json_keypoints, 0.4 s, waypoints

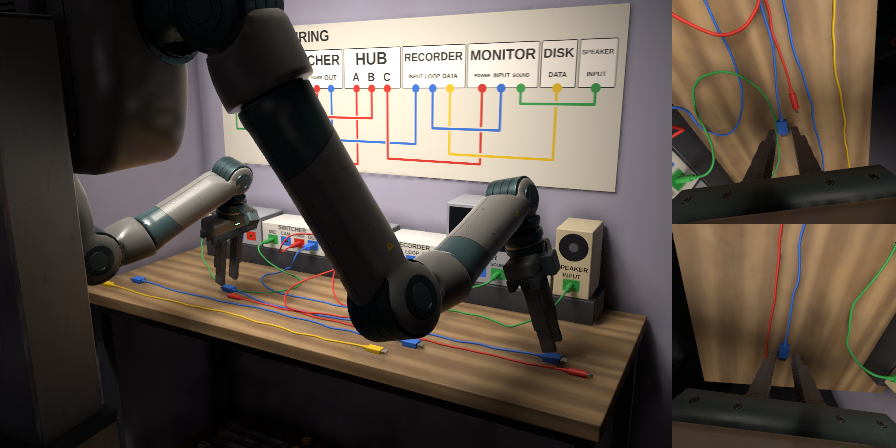R 477 -586 41, 7 -28 -96, 99 -8 9, 29. L 548 153 39, 15 24 -96, -97 24 -9, 29. Base. Camera -599 -724 515, 86 44 -24, 45 -89 -3
{"right": {"points": [468.9, -551.9, 155.8, 452.3, -583.9, 38.8, 501.2, -588.0, 43.3]}, "left": {"points": [529.4, 123.3, 153.7, 524.1, 158.6, 36.5, 571.6, 146.6, 41.1]}, "base": [0.0, 0.0, 0.000]}

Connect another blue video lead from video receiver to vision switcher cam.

{"right": {"points": [482.6, -550.7, 129.6, 454.7, -581.2, 14.3, 503.7, -586.3, 14.3]}, "left": {"points": [540.8, 116.2, 129.2, 525.1, 154.3, 13.8, 572.8, 142.3, 13.9]}, "base": [0.2, 0.0, 0.000]}
